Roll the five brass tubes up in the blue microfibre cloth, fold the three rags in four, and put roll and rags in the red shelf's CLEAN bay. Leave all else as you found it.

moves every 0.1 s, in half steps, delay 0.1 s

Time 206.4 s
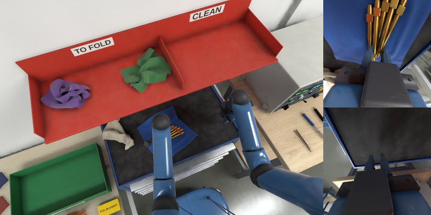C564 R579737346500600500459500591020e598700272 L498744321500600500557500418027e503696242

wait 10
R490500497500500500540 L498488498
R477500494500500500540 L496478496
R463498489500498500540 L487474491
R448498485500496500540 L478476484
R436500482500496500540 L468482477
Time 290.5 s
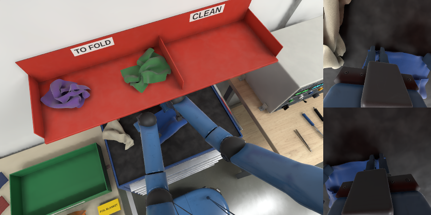C564 R502747370477593529579500562014e566680293 L471747343478593529579500562014e498693248

hold
R500512500498500500497 L500508502500500500497
hold
R500512500498500498497 L500508502498500498497
hold
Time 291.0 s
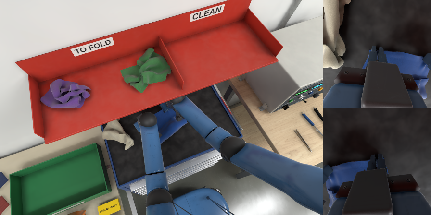C564 R502747370477593529579500562005e566681293 L471747343477593529579500562004e498693248

hold
R502500498502500502500 L500498500502500502500
R504488496507500505497 L502486498507500505497
R506478495511500507500 L504476496509500509500
R507470491513500509500 L507470491511500509500
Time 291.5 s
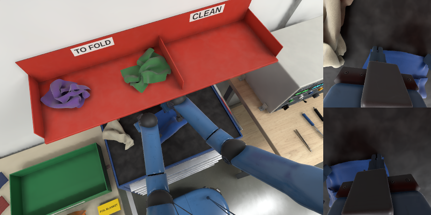C564 R502746370475592531579500562004e568683291 L471746343475592532579500562004e498694246

R509468487515500511504 L509468487513500511504
R511470485515500511500 L511470485515500511500
R513474483513500511500 L513474485515500511500
R513478483513500511500 L511478485513500511500
R515482485513500511500 L513480483513500509500
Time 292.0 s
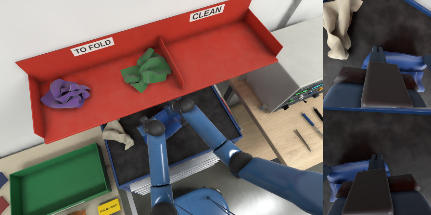C564 R506737365467584543579500562004e576692281 L474737339466584543579500562004e502698236

R515482483513500509500 L514482481513500509500
R516484478511500509500 L516484478511500509500
R516486478511500509500 L518486478511500509500
R518490478511500509500 L518490476511500509500
R518492476511500509500 L518492476511500509500
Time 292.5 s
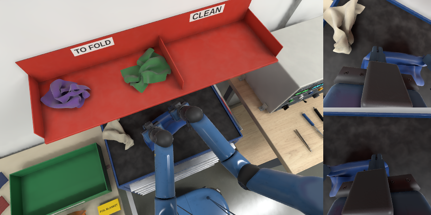C564 R510733360459575552579500562004e584698270 L478733334459575552579500561004e504702226

R518494476511500507500 L518494478511500507500
R518494476509500507500 L518494476509500507500
R518496476509500507500 L518496476509500507500
R518498476509500505500 L518498476509500505500
R516498480507500505500 L516498480507500505500
